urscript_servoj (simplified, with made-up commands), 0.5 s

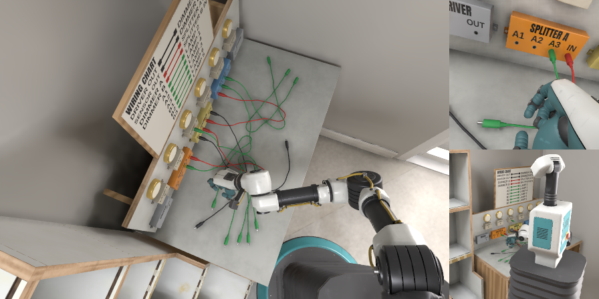R joints -13 38 102 20 -47 58, 425 -422 810, 21 29 -93, 80 -60 0, 10, tips 17 29 106, 18 65 108, 7 44 74, -10 40 66, -21 39 59. Torso joints 384. Base. Camera 339 -236 1985, 5 -29 -96, -100 1 -6
servoj([-0.2222, 0.6673, 1.7818, 0.3489, -0.8214, 1.0205])
rq_move(229)
set_thumb([0.017, 0.029, 0.106])
set_index([0.018, 0.065, 0.108])
set_middle([0.007, 0.044, 0.074])
set_ring([-0.010, 0.040, 0.066])
set_little([-0.021, 0.039, 0.059])
set_torso([0.384])
set_base([0.000, 0.000, 0.0000])

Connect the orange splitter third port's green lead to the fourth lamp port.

servoj([-0.1552, 0.5674, 1.7411, 0.3103, -0.8457, 0.9405])
rq_move(228)
set_index([0.018, 0.064, 0.107])
set_little([-0.022, 0.039, 0.059])
set_base([0.000, 0.000, 0.0001])
